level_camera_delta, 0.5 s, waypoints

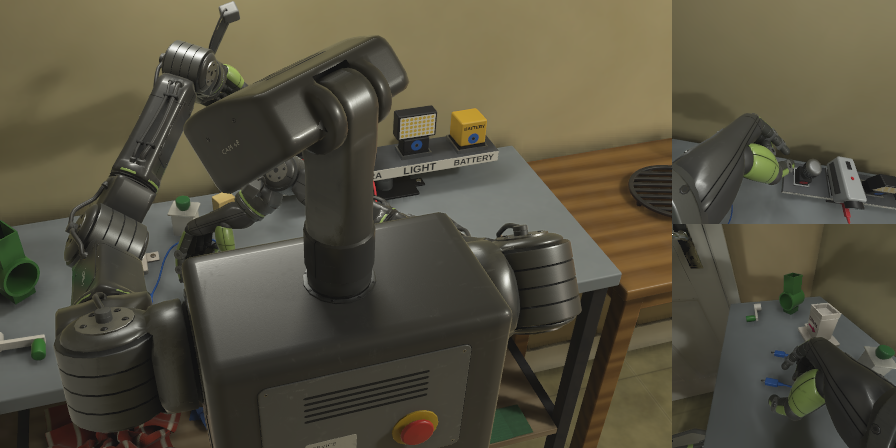R -225 871 981, -19 82 -54, -96 -3 28, 27, tips 15 17 124, 15 76 125, 6 43 74, -10 40 66, -21 39 59. L -148 665 1221, 63 69 37, 60 -12 -79, 0, tips 15 -36 124, 16 -58 125, 6 -44 74, -10 -40 66, -22 -39 60. Base. Camera 926, 0 61 79, 100 0 0

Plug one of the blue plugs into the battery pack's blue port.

R486509490501486500499t500500500i500500500m500500500r500500500l500500500 L500500500500500500501t500501500i500500500m500500500r500500500l500500500 B500500500
